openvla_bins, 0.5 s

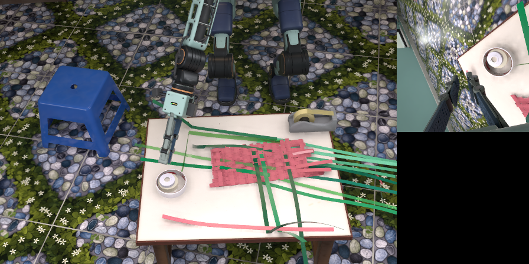R -91 68 1491, -25 96 10, 25 -4 97, 21. Camera 1312, -7 -66 -75

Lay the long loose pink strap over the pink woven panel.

130 174 103 103 67 111 38
